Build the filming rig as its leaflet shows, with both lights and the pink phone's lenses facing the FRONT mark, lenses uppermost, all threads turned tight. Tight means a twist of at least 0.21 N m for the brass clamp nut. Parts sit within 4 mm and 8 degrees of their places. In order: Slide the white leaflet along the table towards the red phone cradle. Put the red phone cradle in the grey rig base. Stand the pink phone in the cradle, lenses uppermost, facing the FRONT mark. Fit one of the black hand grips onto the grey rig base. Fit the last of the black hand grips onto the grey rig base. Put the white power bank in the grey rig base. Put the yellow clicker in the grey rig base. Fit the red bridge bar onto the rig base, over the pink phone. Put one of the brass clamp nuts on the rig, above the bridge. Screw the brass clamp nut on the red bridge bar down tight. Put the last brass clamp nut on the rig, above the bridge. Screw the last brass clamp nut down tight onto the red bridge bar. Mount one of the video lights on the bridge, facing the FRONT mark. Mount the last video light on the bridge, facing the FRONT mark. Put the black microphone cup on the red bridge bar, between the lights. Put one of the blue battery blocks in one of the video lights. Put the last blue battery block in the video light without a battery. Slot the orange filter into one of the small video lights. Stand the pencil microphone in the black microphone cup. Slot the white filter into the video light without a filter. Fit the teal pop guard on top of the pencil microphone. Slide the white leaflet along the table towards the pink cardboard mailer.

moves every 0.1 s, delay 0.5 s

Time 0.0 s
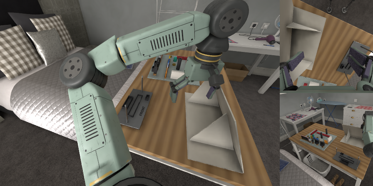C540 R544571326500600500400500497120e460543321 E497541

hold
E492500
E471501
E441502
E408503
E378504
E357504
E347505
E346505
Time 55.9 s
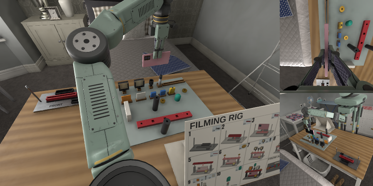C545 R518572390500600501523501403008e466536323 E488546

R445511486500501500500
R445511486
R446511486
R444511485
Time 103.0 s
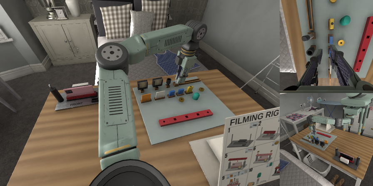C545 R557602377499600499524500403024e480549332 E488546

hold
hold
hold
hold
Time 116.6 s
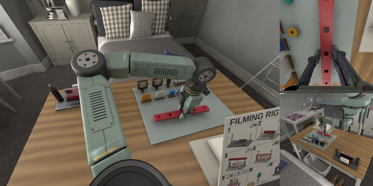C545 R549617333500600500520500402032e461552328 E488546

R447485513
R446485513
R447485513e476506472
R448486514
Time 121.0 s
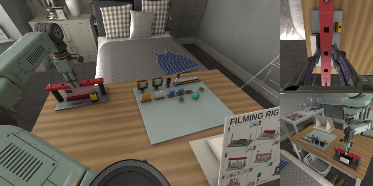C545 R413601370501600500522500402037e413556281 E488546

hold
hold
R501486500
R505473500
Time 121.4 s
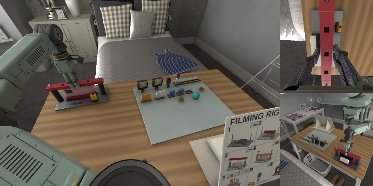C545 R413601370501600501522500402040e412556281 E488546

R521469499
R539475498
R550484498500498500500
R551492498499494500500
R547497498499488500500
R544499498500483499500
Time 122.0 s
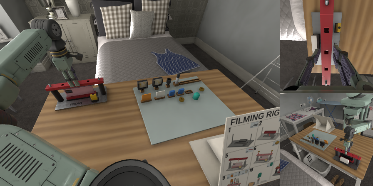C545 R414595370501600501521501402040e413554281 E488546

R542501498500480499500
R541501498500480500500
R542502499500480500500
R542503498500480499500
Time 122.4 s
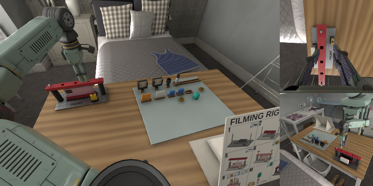C545 R432588369501600501525501403040e415549282 E488546

R540503498500481499500
R541503498499481499500e509497515
R542503498500480500500e509504519
R542504498500480500500
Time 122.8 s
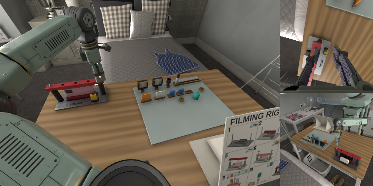C545 R448588368500600501547501412040e418545285 E488546

R541505498500481500500e512499518
R541504498500480499500e512504521
R540505498500481499500e513504521
R541505499500480499500e516500520
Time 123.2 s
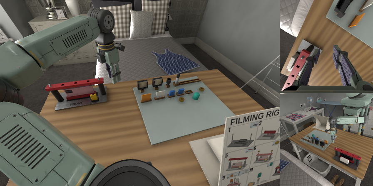C545 R468589367500600501572500431040e422542290 E488546

R542505498500480500500e517504523
R542506498500480500500e518506524
R540507498500481500500e520501521
R540507498500481499500e522497519
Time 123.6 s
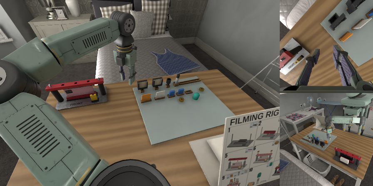C545 R485591365500600501589501455040e427543298 E488546

R541506498500480499500e523505522
R540507498500480499500e524508523
R541509498500481500500e525503520
R540509498500481500500
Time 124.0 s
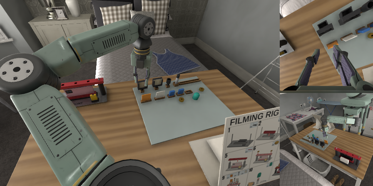C545 R501593365500600501598501479040e434544307 E488546

R540510498500481499500e527501517
R540511499500481499500e527512520
R539514499500486500500e527515520
R539516498500491500500
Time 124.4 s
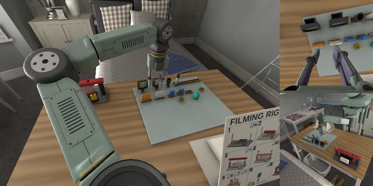C545 R520596363500600500599500511040e444545316 E488546

R540520498
R538523498
R532531498
R522534499501500499500
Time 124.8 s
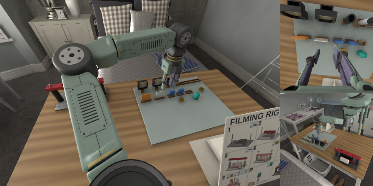C545 R537601362500600500592500538040e456546324 E488546

R512523499
hold
R500500500
hold
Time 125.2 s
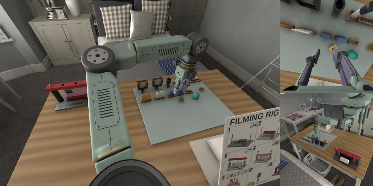C545 R554609361499600499589501545040e470551330 E488546

hold
hold
R500506501
R499513501
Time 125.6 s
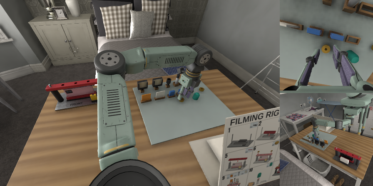C545 R560619361500600500589500546040e475555333 E488546

R499516500
R500513500
R500508500
hold
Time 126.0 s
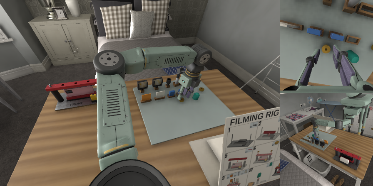C545 R560619361500600500589500545040e474555333 E488546

R500500500500499500500
R500500500500499500478
R500500500500500500500
hold
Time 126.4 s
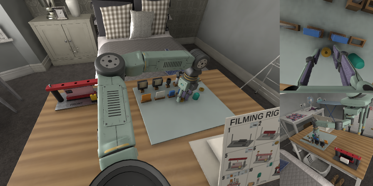C545 R560624361500600500589500545040e474557333 E488546

hold
hold
hold
hold
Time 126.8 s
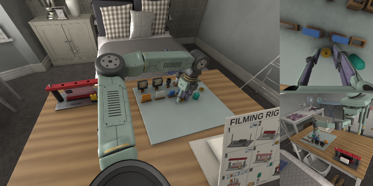C545 R560625361500600500589500546039e474558333 E488546

hold
hold
hold
R499487500
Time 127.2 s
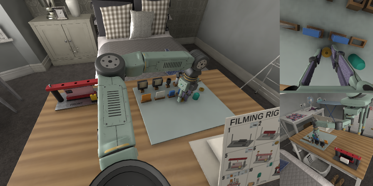C545 R560625361500600500589500546028e474558333 E488546

R496472500
R488459500
R477456500
R467459500
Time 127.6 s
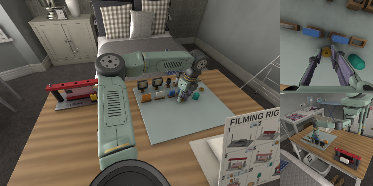C545 R560625361500600500589500546027e474558333 E488546

R460465500e469487484
R456472500499497501500e467492483
R456478500499493501500e469492482
R461484500499488501500
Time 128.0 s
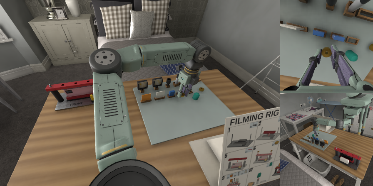C545 R556612361500600501589499546027e472553332 E488546

R465488500500484500500
R466490500500482500500
R466491500499481500500
R466492500499481500500
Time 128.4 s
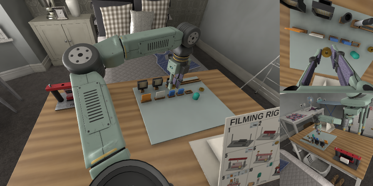C545 R540598361500600500587500549027e459546325 E488546

R465493500500480501500
R465493500500481501500e479507486
R466493500500481500500e479512488
R465495500499481500500e481506485
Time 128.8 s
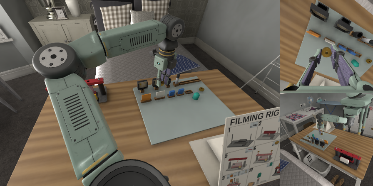C545 R526593361500600500576499565027e448543317 E488546

R465495500499481501500
R465495500500481501500
R465496500500481500500
R465497500500481500500
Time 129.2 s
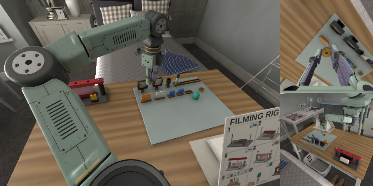C545 R510590362500600500552500585027e439542310 E488546

R465497500500481500500
R465497500500481501500
R465497500500481501500
R466498500500482500500e490500484
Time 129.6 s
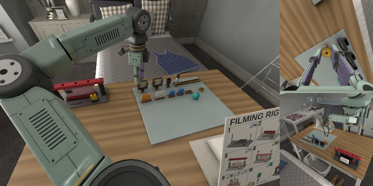C545 R495588362500600500526500597027e431542302 E488546

R465498500500482500500e490501483
R465498500500481500500e492499484
R464498500500481501500
R465498500500481500500
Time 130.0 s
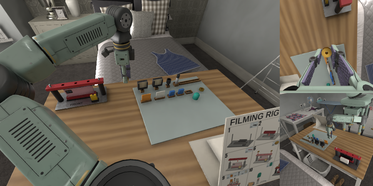C545 R482587362500600500501500600027e425541293 E488546

R465499500500481500500
R464499500500481500500
R464498500500481501500
R465498500500481501500
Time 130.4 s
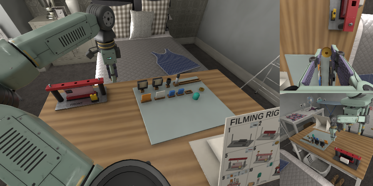C545 R465586362500600500471500596027e421541286 E488546

R465499500500481500500
R466499500500482500500
R465499500500481501500
R465499499500481501500
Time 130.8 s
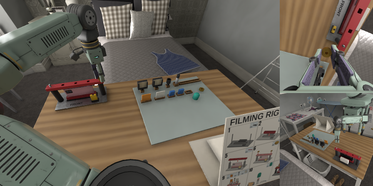C545 R450585363501600500446500584027e418540280 E488546

R465499500500481500500e497504496
R464500500500481500500
R465501500500481500500
R465500500500481501500
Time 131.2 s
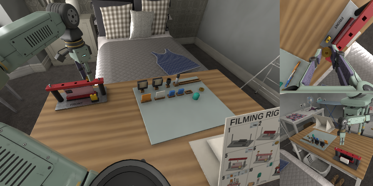C545 R437585363501600500427501568027e417539276 E488546

R465500500500482501500
R464501500500485501500
R462502500500489500500
R459503500500494500500
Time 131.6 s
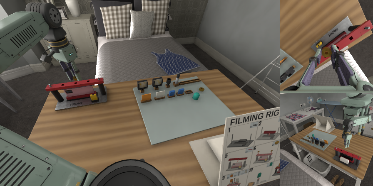C545 R420585363501600500409501542027e416540274 E488546

R457506500
R459511500
R463515500
R478511500
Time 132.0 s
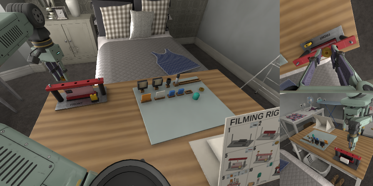C545 R405585363501600500402501519027e416540275 E488546

R492505500
hold
hold
hold
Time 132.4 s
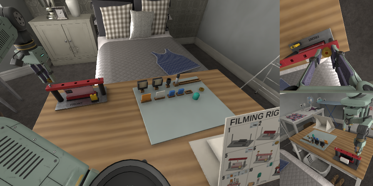C545 R387588364501600499401501515027e416544280 E488546

hold
R500503500
R500507500
R500509500
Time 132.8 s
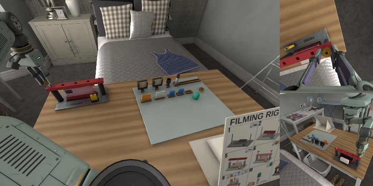C545 R384590364500600500401500516027e416546281 E488546

R500507500
hold
hold
hold
R500504500
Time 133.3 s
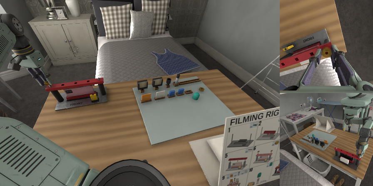C545 R384592364500600500401500516027e415547281 E488546

R500507500501501501500
R500506500501507501500
R501503499500516499500
R501503499499531500500
R501503499499547500500
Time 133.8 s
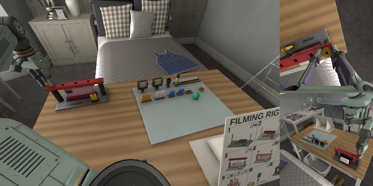C545 R384594364500600500401500516027e415548280 E488546

R500503499499554499500
R500503499500556499500
R500503499500556500500
R500503499499557500500
